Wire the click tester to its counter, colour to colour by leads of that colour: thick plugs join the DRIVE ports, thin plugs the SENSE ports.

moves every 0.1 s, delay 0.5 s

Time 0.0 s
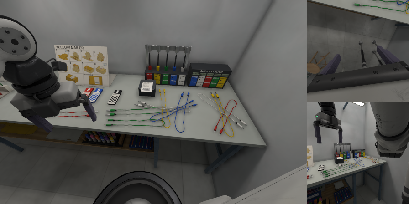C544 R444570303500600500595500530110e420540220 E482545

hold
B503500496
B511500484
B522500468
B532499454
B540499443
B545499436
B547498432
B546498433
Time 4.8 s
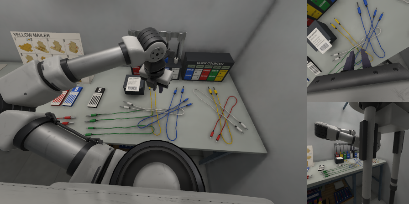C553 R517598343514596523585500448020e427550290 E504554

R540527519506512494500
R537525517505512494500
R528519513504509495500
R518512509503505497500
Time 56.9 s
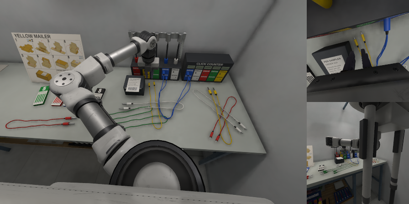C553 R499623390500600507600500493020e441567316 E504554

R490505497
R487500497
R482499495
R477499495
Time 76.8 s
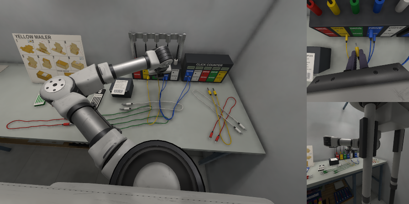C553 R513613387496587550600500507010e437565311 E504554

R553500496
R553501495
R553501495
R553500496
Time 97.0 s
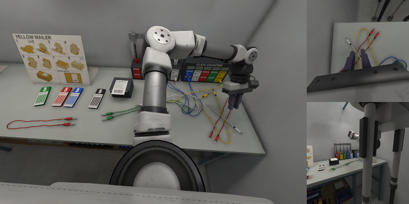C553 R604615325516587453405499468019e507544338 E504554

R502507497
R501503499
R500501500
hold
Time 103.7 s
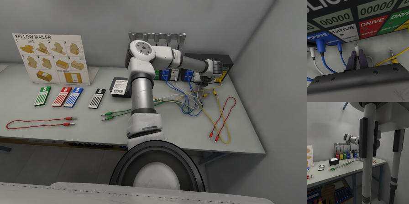C553 R579635394504586551600500493010e494555340 E504554

hold
hold
hold
R500501508501500500500
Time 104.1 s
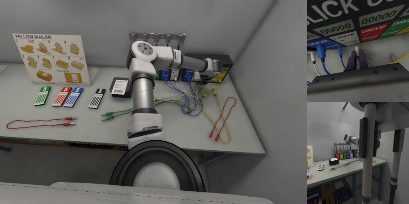C552 R580635395504586550600500493010e495556341 E504554

R501501514502500500500
R501501516503500500500
R501501518
R501501515503500499500
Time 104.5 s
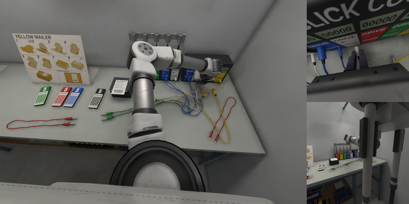C553 R580635396504586551600500493010e495556340 E504554

hold
hold
R500500506502500499500
R500500500501500499500
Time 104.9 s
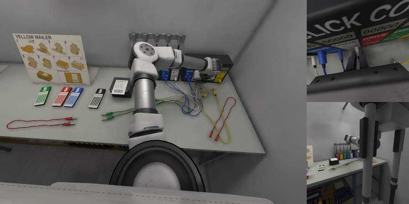C552 R580635399503586551600501493010e497557341 E504554

R500500498
R500500499500500500500
hold
hold
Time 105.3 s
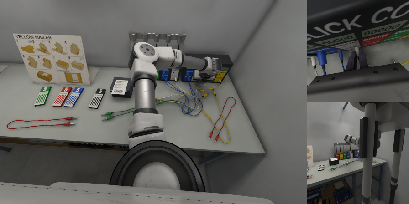C553 R580635399503586551600500493010e496557341 E504554

R500500499500500500510
hold
hold
hold
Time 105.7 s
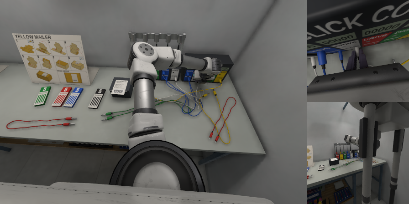C553 R580635398504586552600500493009e496556340 E504554

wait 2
R500498500
R500489497
R499479494
R497467491500498500500
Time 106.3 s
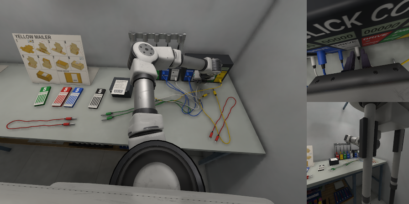C553 R580635398504586552600500493019e496556340 E504554

R493459489500495500500
R483462485500486501500
R471471483499477501505e491484494
R465484483499471500500e490493496
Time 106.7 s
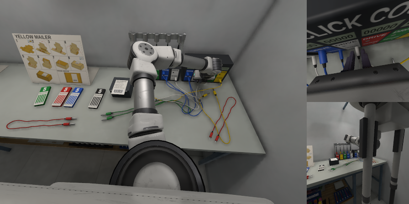C553 R580632397504586551600500493019e495553340 E504554

R463495485499469500500e490503499
R462499486500468500500e491512502
R462501485500467501500
R462501484499467501500
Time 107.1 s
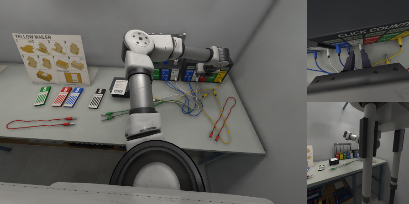C553 R572615391493586551599500513019e491544337 E504554

R463501484499468500500
R463501484499468500500e490496496
R464501483499468500500e490494495
R465500483500468500500
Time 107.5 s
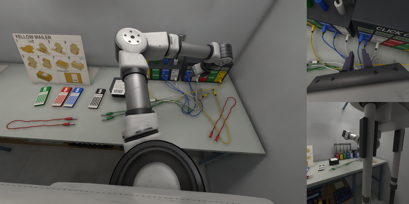C553 R556613384471586542582499557024e486546336 E504554

R465500483500468500500
R465500483499468500500
R466501482499468500500
R468505483499470500500
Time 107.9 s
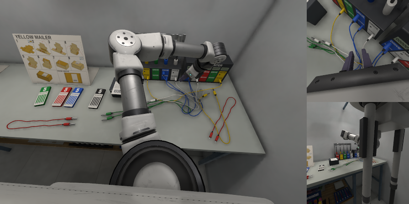C553 R542613378457586526551500586024e482544334 E504554

R470509484500475500500
R479512489500485500500
R488513494500494500500
R495509498
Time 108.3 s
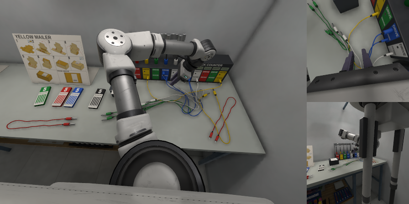C553 R527613370450587503505500600024e473544332 E504554

R498504500
R500501500500500500500
hold
R500500500
